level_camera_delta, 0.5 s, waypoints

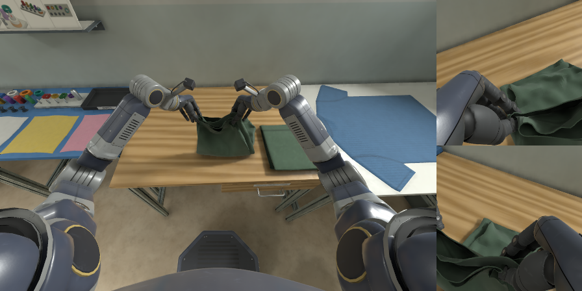R 58 437 438, -42 90 -10, -6 8 99, 0, tips 13 37 125, 23 51 125, 5 53 128, -13 47 122, -27 49 109. L -80 442 446, 42 90 -10, -4 -9 -100, 0, tips 14 -42 124, 23 -54 127, 1 -50 127, -13 -47 122, -28 -49 110. Base. Head 0 54. Camera 765, 0 81 58, 100 0 0

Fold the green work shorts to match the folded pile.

R506500463499500499499t507539480i496481491m500483491r500500500l500500500 L501500463500500501500t506465481i495524489m504513493 B535501500
